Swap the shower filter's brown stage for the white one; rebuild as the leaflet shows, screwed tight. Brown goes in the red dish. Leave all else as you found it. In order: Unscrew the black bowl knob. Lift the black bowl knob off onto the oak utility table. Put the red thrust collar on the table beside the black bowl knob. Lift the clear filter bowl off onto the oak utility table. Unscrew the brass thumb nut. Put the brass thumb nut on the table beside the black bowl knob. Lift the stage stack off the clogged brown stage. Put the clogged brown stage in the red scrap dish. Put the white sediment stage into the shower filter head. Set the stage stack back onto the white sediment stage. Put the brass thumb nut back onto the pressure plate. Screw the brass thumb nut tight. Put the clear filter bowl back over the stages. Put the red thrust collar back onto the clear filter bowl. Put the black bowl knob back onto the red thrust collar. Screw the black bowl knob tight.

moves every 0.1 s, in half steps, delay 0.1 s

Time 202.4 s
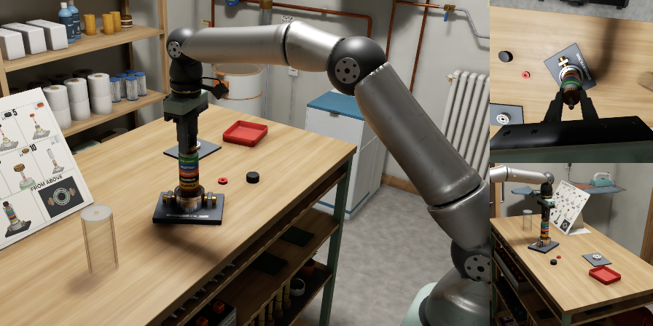C527 R470622499500600500468500405028e548559453

R502500499500390500500
R502500499500390500500
R502500499500390500500
R502500500500392500500
R502500500500390500500
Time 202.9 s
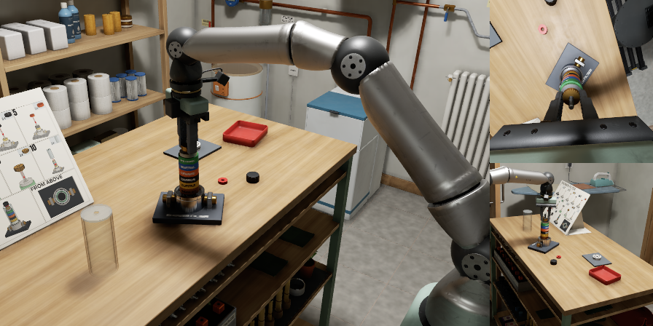C527 R470622499500600500566500425028e550559458

R502500500500390500500
R502500500500392500500e513508524
R502500500500392500500
R502500500500396500500
R500500500500414500500
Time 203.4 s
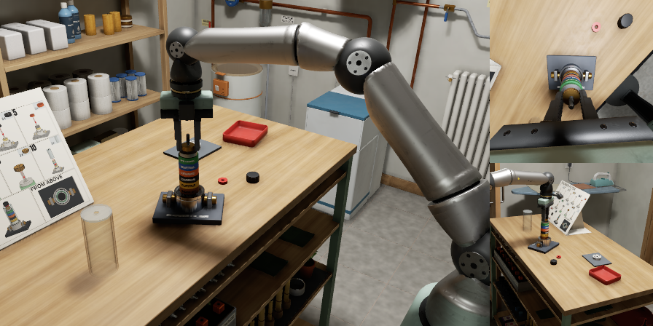C527 R470622499500600500598500519028e553561463

R500500500500438500500
R500500500500468500500
R500500500500490500500
hold
hold
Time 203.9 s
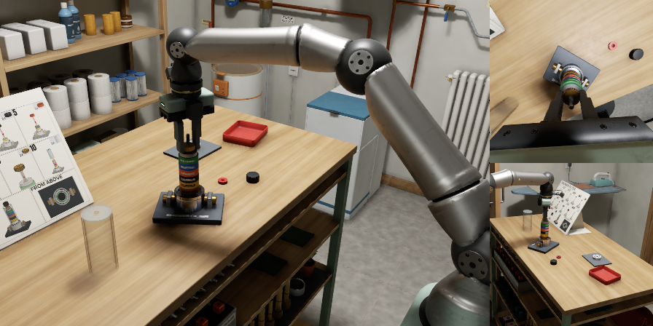C527 R470622499500600500583500555028e554562465

R500500500500524500514
R500500500500550500500
R500500500500576500500
R500500500500598500500
R500500500500608500500
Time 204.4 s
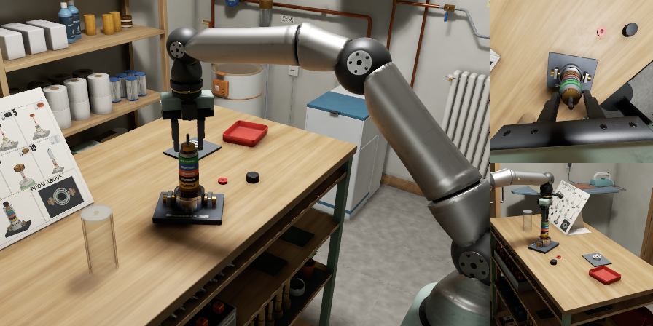C527 R470622499500600500599500513042e553562464

R500500500500610500500
R500500500500608500500
R500500500500608500500
R500500500500608500500
R500498500500608498500
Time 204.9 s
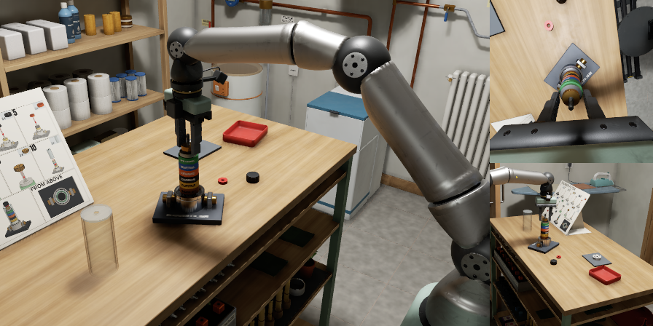C527 R470622499500600500561500420042e551560459

R500500500500608498500
R498500500500610500500
R500500500500610500500
R500500500500608500500
R500500500500608500500
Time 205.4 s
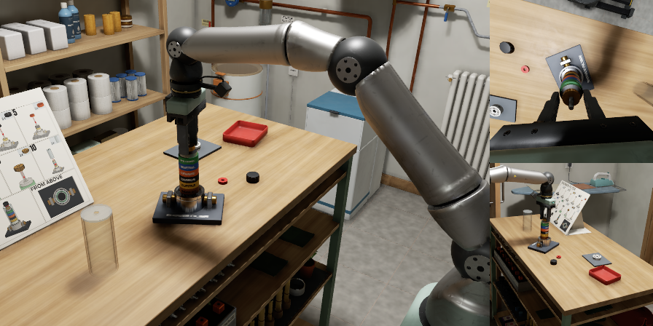C527 R470622499500600500461500408042e548559454

R500500500500608500500
R500500500500608500500
R500500500500610500500
R500500500500608500500
R500500500500608500500
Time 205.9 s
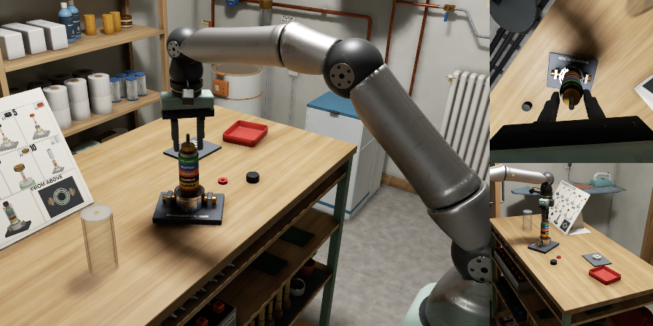C527 R470622499500600500401500487042e545558449

R500500500500610500500
R500500500500610500500
R500500500500608500500
R500500500500608500500
R500502500500608500500
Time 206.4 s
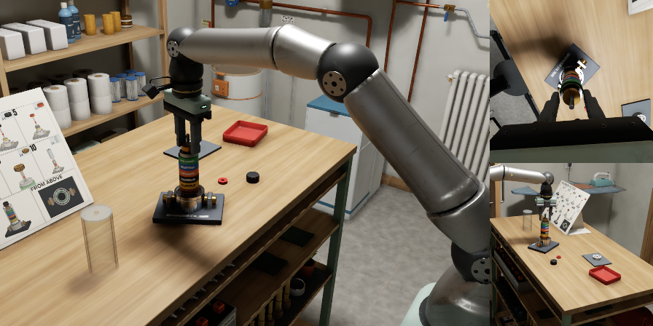C527 R470622499500600500439500580042e542559445

R500500500500604500500
R500500500500586500500
R500500500500558500460
R500500500500508500460
R500500500500462500460
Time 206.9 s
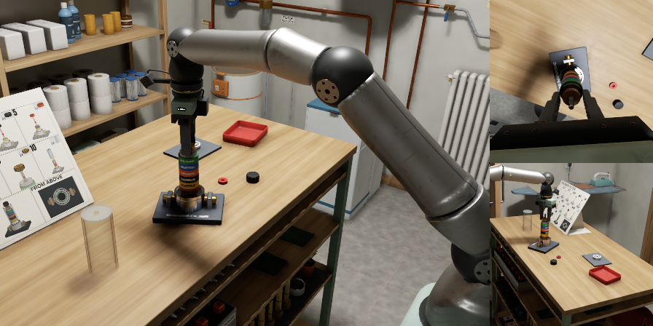C527 R470622499500600500510500600029e540560441

R500500500500426500500
R500500500500400500500
R500500500500392500500
R500500498500392500500
R500500498500392500500
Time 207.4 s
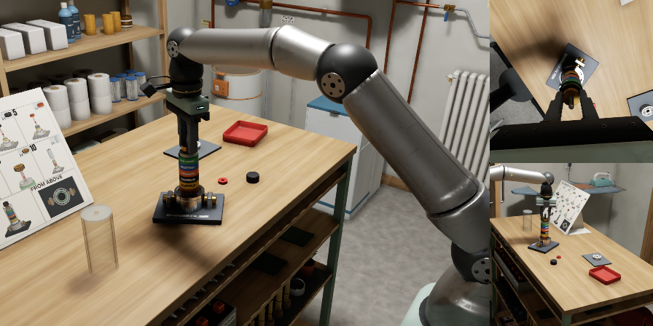C527 R470622499500600500434500575029e542559444

R500500498500390500500
R500500498500390500500
R500500498500392500500
R500500498500392500500
R500500498500390500500
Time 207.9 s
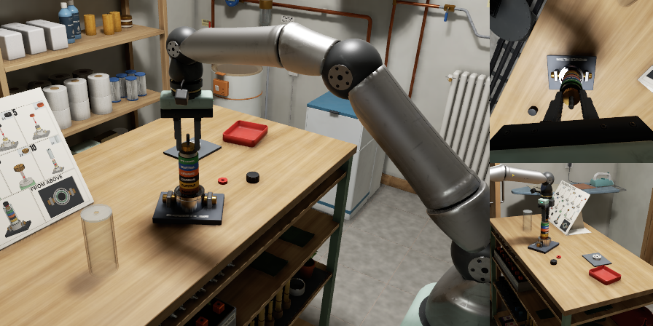C527 R470622499500600500402500481029e545559449

R500500498500390500500
R502500499498392500500
R502500499498392500500
R502500499500392500500e515502522
R502500499500392500500
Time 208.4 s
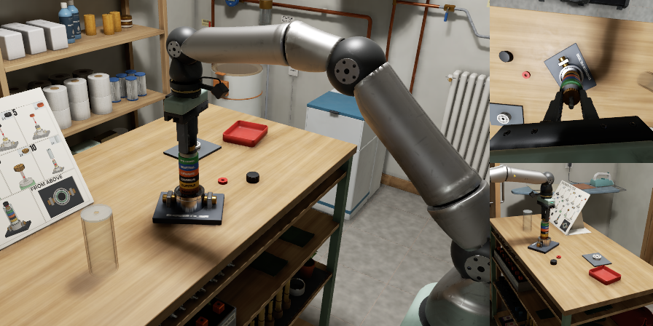C527 R470622499500600500468500405029e548559453

R502500499498390500500
R502500499500390500500
R502500499500392500500
R502500500500392500500
R502500500500390500500
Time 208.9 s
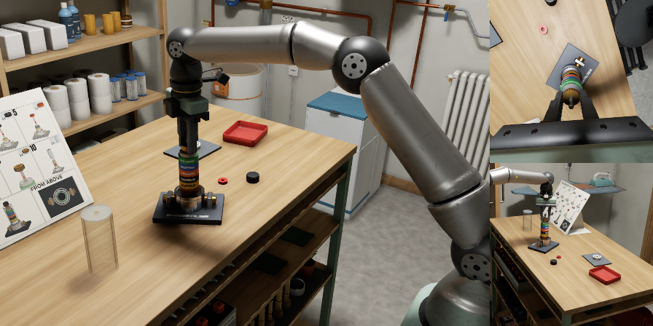C527 R470622499500600500566500425029e551560458

R502500500500390500500
R502500500500392500500
R502500500500392500500
R502500500500396500500
R500500500500414500500
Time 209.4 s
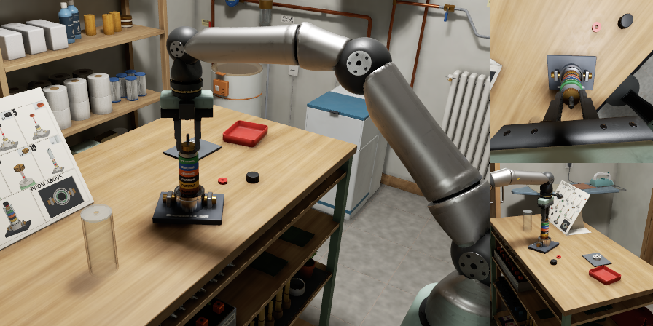C527 R470622499500600500598500519029e553561463

R500500500500438500500
R500500500500468500500
R500500500500490500500
hold
hold
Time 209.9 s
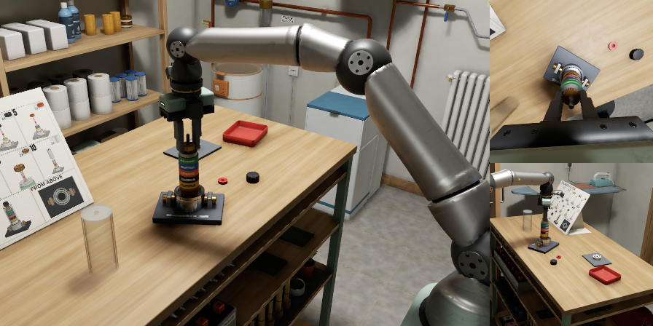C527 R470622499500600500583500555029e554562465

R500500500500524500513
R500500500500550500500
R500500500500576500500
R500500500500598500500
R500498500500608500500
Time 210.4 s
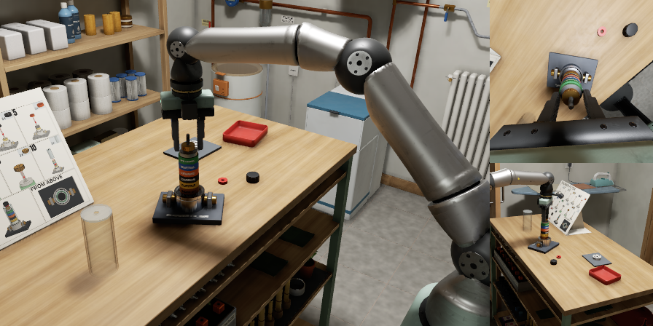C527 R470622499500600500599500513042e553561463

R500498500500610500500
R500500500500608498500
R500500500500608498500
R500500500500608500500
R500500500500608500500
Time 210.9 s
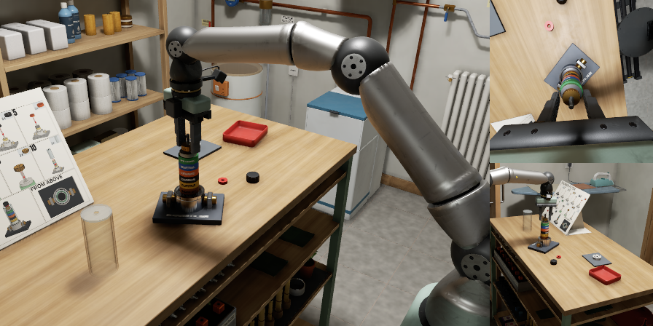C527 R470622499500600500561500421042e550560458

R500500500500610500500
R500500500500610500500
R500500500500608500500
R498500500500608500500
R500500500500608500500
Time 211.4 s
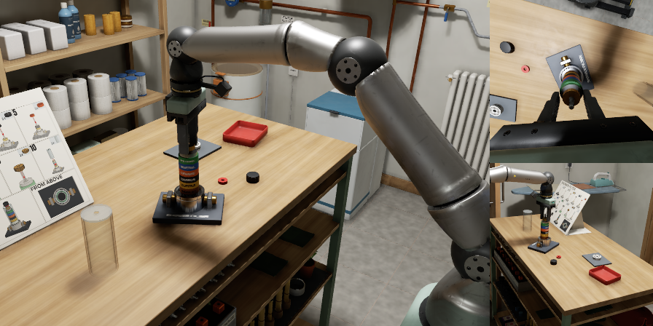C527 R470622499500600500462500408042e548559454

R500500500500610500500
R500500500500608500500
R500500500500608500500
R500500500500608500500
R500500500500608500500
